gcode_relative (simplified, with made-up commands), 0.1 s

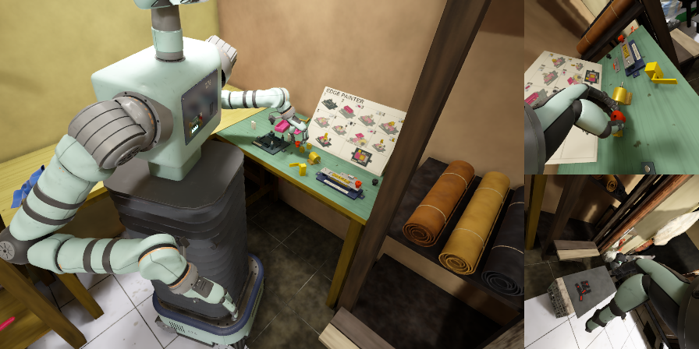R 240 -321 66, 0 0 -100, 100 0 0, 81, tips 13 -10 103, 18 89 104, 3 90 105. L 281 409 77, 0 0 -100, -100 3 0, 14, tips 13 -26 104, 20 -53 105, 6 -53 105. Base. Camera 439 -581 725, -23 73 -64, 95 30 0

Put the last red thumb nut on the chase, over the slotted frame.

T2 G91 G1 X16.8 Y-12.5 Z6.2 A0.0 B0.0 C3.3 S0.4
T2 M100 (thumb) -0.1 1.0 0.2
